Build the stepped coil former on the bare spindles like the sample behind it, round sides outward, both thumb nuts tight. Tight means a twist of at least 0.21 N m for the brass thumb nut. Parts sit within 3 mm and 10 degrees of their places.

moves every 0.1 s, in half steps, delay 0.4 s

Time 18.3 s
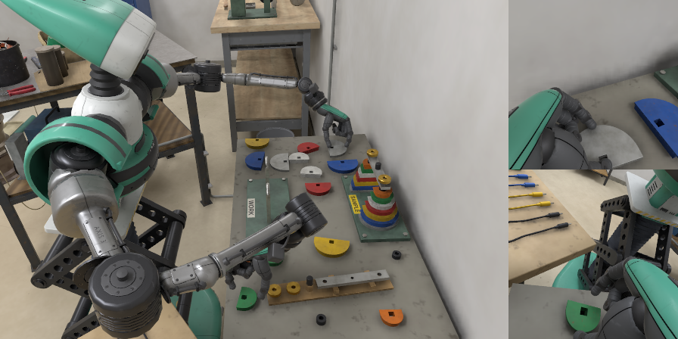C534 R486660389491598481408500540032t515514624i515579625m506543575r490540566l479539559e447612347 L560666540498585447400500503026t515483624i515426625m506457568r490460560l479460554e453618576

Lm500499498r500499499l500499499
L500498500
hold
Lm500499499r500498499l500499500
hold
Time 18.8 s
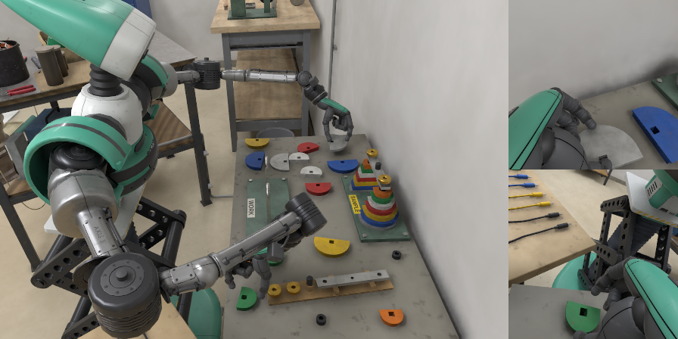C534 R486660389491598481408500540032t515514624i515579625m506543575r490540566l479539559e447611347 L560661540498585447400500503026t515483624i515426625m506457565r490459557l479460552e453616577

L498498500
hold
L500498500
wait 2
L493486491
L485474480
L472466457500504500500
L459464439500510500500
L451462422500520500500e489482512
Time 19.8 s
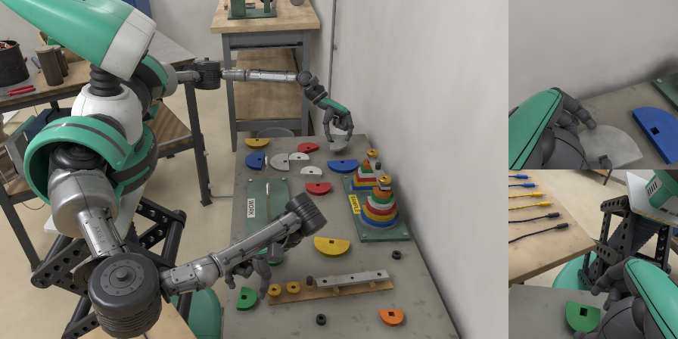C534 R486660389491598481408500540032t515514624i515579625m506543575r490540566l479539559e447611347 L560661540498585447400500503027t515483624i515426625m506455563r490457556l478459551e453616577

L448460416500528502500
L447458412498538502500
L445460413498546502500
L447460412498548502500
L447458412500548502500
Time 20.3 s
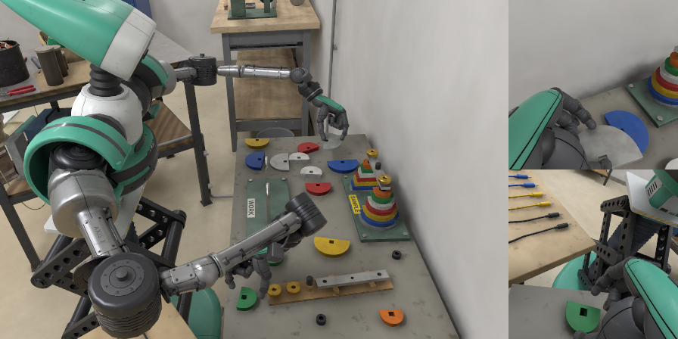C534 R486660389491598481408500540032t515514624i515579625m506543575r490540566l479539559e447611347 L552653528495585448400500510027t515483624i515426625m506455563r490457556l478459551e449613580

L447460412500548502500e537496473
L447460410500548500500e540494468
L445462411500548500500e543496462
L445462409500548502500e546496453
L445466409500548502500e549496447
